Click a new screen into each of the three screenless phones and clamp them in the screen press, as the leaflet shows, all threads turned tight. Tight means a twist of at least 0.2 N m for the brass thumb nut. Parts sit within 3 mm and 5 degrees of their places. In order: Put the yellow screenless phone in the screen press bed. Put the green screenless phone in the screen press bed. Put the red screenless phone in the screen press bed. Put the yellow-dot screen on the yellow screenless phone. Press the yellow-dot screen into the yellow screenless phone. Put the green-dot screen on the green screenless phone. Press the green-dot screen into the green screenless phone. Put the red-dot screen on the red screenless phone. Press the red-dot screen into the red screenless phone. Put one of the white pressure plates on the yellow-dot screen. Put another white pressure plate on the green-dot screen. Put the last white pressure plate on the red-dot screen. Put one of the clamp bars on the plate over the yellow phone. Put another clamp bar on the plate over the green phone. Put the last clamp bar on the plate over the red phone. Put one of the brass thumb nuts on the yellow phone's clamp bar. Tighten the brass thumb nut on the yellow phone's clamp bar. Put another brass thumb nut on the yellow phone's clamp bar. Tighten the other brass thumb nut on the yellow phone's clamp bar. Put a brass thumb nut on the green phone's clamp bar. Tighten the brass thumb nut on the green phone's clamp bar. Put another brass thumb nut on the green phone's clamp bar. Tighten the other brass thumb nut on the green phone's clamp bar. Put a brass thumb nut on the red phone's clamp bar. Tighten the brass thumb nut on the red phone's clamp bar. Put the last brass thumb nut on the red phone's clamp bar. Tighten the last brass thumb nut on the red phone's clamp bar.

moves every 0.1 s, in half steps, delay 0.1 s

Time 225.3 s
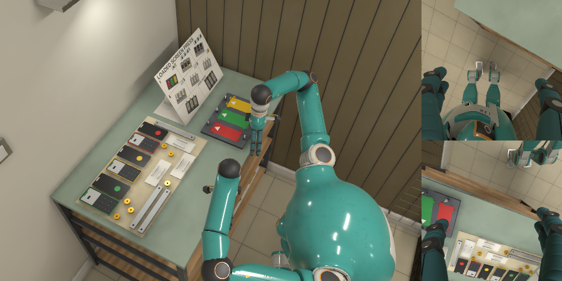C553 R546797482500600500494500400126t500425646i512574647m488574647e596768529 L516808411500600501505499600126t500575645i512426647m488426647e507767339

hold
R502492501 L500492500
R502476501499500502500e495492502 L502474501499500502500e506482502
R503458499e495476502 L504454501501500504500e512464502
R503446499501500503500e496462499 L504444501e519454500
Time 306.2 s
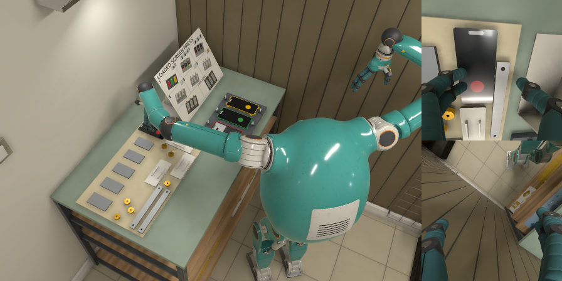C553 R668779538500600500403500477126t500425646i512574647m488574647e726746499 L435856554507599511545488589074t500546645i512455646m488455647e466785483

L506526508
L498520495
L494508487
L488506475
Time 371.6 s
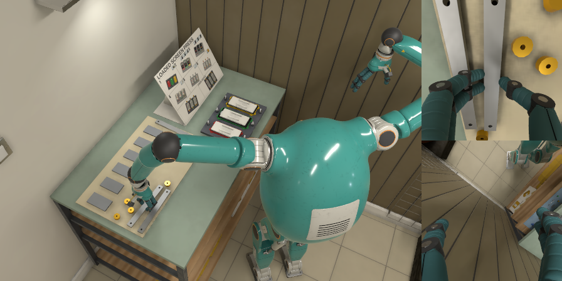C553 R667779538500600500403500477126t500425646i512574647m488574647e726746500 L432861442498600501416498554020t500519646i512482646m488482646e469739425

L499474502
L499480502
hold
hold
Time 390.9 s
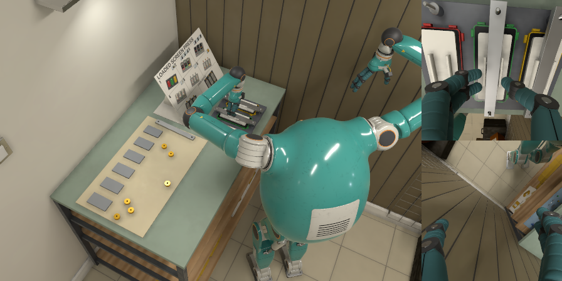C553 R668779538500600500403500477126t500425646i512574647m488574647e726746499 L528846564500600502545499590025t500521644i512479646m488480646e483795504

L411468469500504500500t500502501i500499501m500498501
L395490461498504499500
L389502461
L389502461498504499500
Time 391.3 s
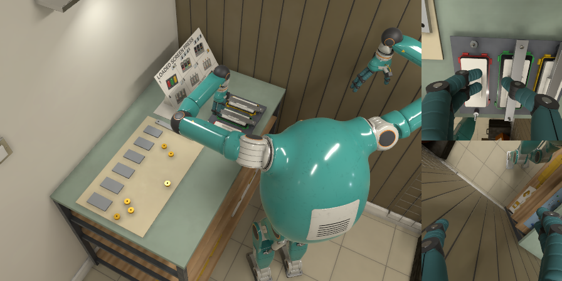C553 R667779538500600500403500477126t500425646i512574647m488574647e726746499 L506842556500600501547499588028t500523645i512478647m488478647e471790490

L389504461
L390508462498504499500
L396516464
L405522469499502502500
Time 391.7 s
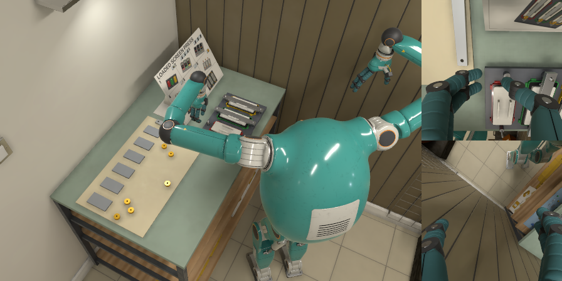C553 R667779538500600500403500477126t500425646i512574647m488574647e726746499 L483844548501600500549499587028t500523645i512478647m488478647e463786476

L421528472499502502500
L436530478
L453530484
L466526488500500500500
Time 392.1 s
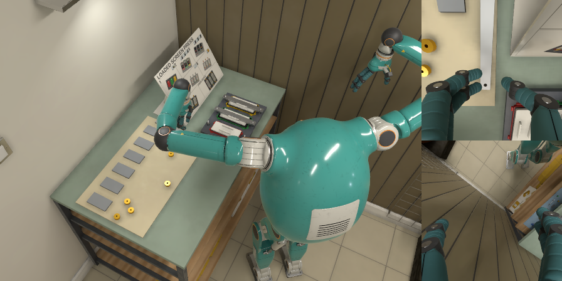C553 R667779538500600500403500477126t500425646i512574647m488574647e726746499 L468850543500600500550500587028t500523645i512478647m488478647e460786469

L483516494
hold
hold
hold
L503524503497502501500
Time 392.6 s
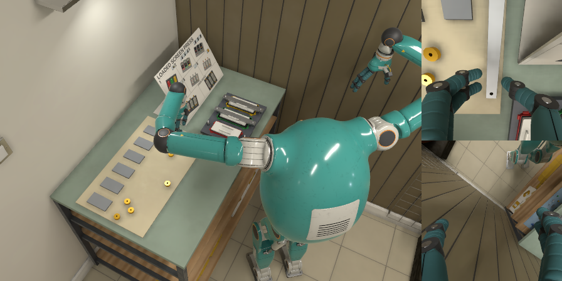C553 R668779538500600500403500477126t500425646i512574647m488574647e726746499 L466852542501600500550500587028t500523645i512478647m488478647e460786468

L507544505
L505546504497502501500
L500532500
L499520497
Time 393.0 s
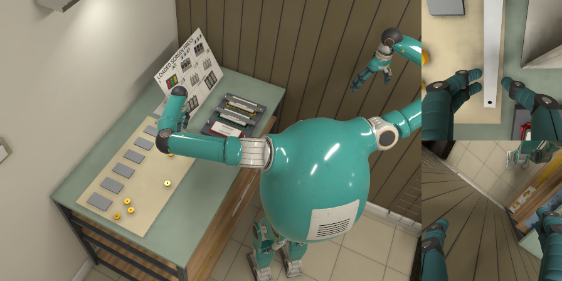C553 R667779538500600500403500477126t500425646i512574647m488574647e726746499 L467861542500600498551502586028t500523645i512478647m488478647e462790470

L498512495
L493506489
L491502484
L486500478
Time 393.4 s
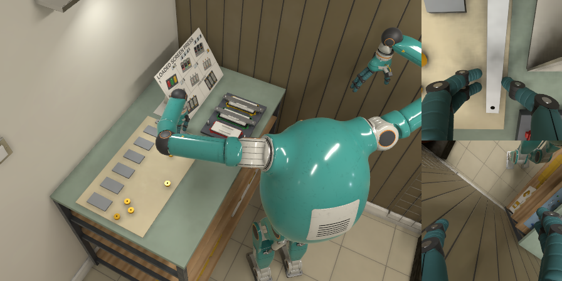C553 R668779538500600500403500477126t500425646i512574647m488574647e726746499 L465862540500600498551502586029t500524646i512478647m488478647e461790468

L484502473
L484500473
L485500476
L491496484
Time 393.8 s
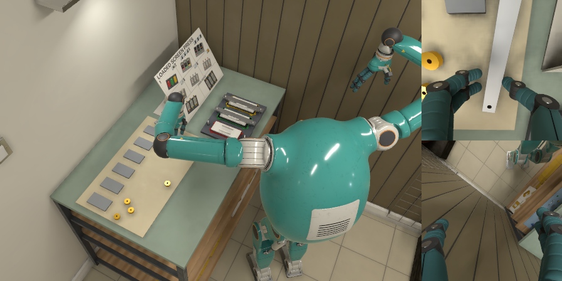C553 R668779538500600500403500477126t500425646i512574647m488574647e726746499 L462862535499600498551502586029t500524646i512478647m488478647e459788463

L496488494
L499474502
L498466506
L481472517500508500500
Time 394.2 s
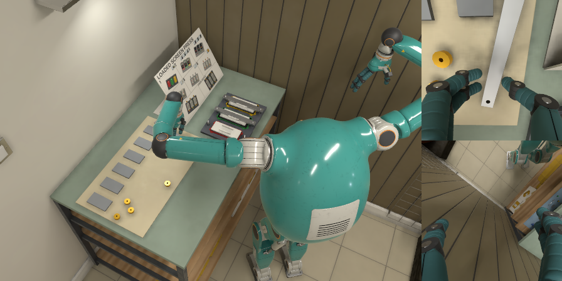C553 R668779538500600500403500477126t500425646i512574647m488574647e726746499 L462857534499600498551502586029t500523645i512478647m488478647e459786462

L462482529500516500500
L454488535498518499500
L451490536500520500500
L451488536500520500500
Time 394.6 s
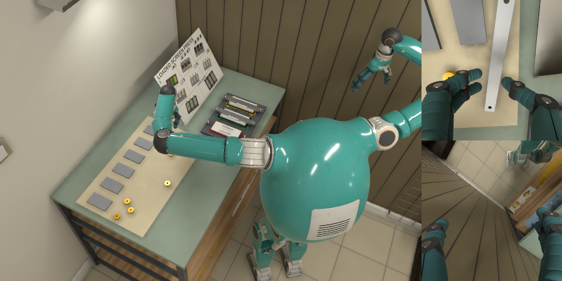C553 R667779538500600500403500477126t500425646i512574647m488574647e726746499 L452854541500600498562502578028t500523645i512478647m488478647e461786469

L455488531500518500500
L472492520
L491498507502504501500
hold
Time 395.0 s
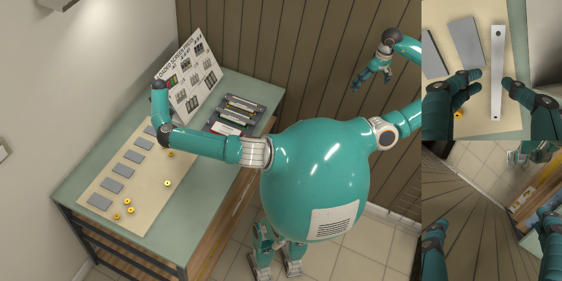C553 R667779538500600500403500477126t500425646i512574647m488574647e726746499 L446852546500600498569501573028t500523645i512478647m488478647e462787474

hold
L516508491500496500500
L529518483500494500500
L534520480500494500500
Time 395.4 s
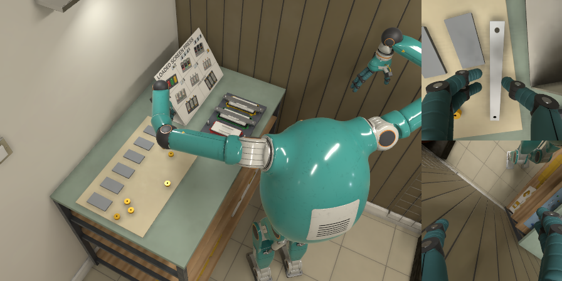C553 R667779538500600500403500477126t500425646i512574647m488574647e726746499 L449854544500600498567501574028t500523645i512478647m488478647e462787472

L531520483501494498500
L520526490
L508532496
L502530501
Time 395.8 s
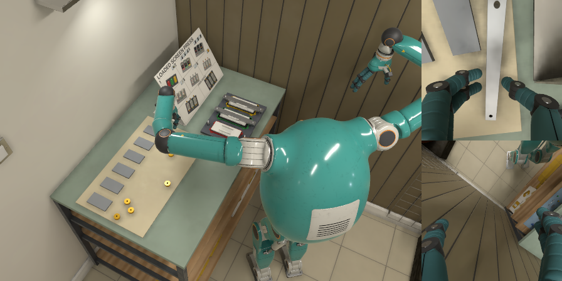C553 R668779538500600500403500477126t500425646i512574647m488574647e726746499 L454860542500600499565501576028t500523645i512478647m488478647e461789469

L500524500
L500514500
L498510499
hold
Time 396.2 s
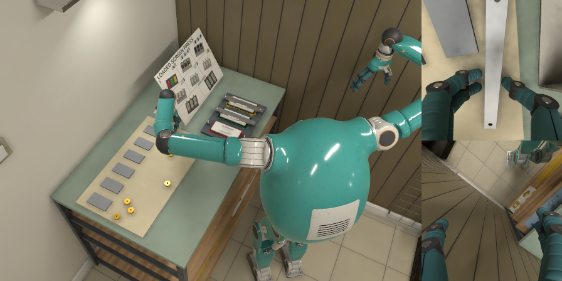C553 R668779538500600500403500477126t500425646i512574647m488574647e726746499 L454863542500600499565501576028t500523645i512478647m488478647e462791470

L500508500500500500500
hold
hold
Lt500496500i500504500m500505500
Li500505500
